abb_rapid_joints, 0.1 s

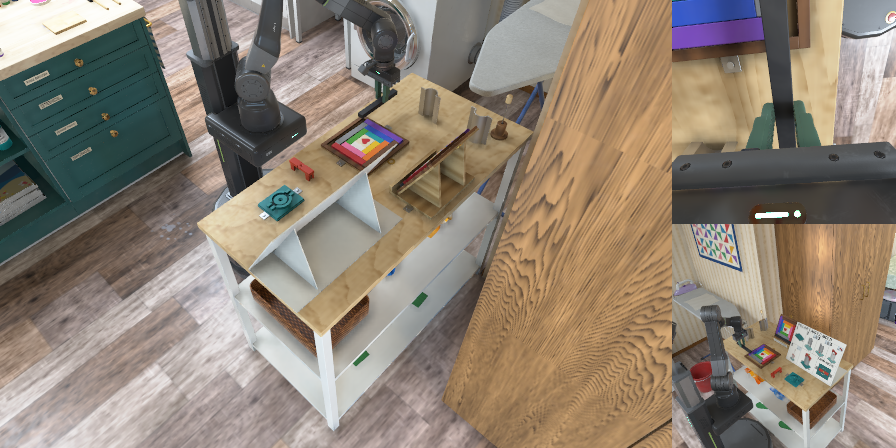R joints -46 28 95 0 57 138, 409 265 916, 0 0 -100, -100 3 0, 21. Torso joints 393. Base. Camera 1271 -834 1949, -45 44 -78, 73 68 -4
MoveAbsJ [-45.8,27.7,95.1,0.0,56.9,137.5], vmax, fine, tool0;
g_MoveTo 20.5;
Set_torso [392.9];
Set_base [0.0,0.0,0.0];

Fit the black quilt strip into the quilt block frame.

MoveAbsJ [-41.2,23.8,101.2,-0.1,54.8,132.6], vmax, fine, tool0;
g_MoveTo 14.6;
